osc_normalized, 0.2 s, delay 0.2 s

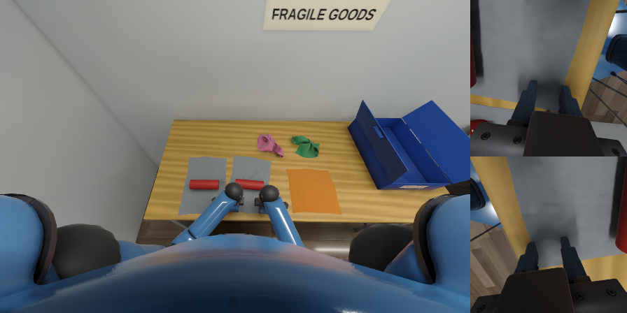R 309 -139 24, 1 0 -100, 100 -7 1, 36. L 317 5 24, -1 1 -100, -100 7 1, 36. Base. Head 0 58. Camera 99 0 866, 53 0 -85, 0 -100 0

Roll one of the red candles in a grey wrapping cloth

[0.003, 0.000, -0.006, 0.000, 0.007, 0.000, 0.23, 0.002, 0.001, -0.005, 0.000, 0.000, 0.000, 0.24, 0.000, 0.000, 0.000, 0.000, 0.000]
